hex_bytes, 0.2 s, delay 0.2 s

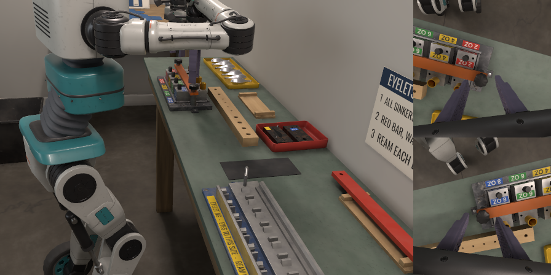R -16 448 1361, 0 100 0, 14 0 99, 57. L -91 446 1659, 1 100 0, -60 0 80, 56. Base. Camera 566, 3 44 90, 100 -6 0

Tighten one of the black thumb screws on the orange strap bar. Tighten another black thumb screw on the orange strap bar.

89D6EA78B8008008008E194992379180180B8068F1800800800
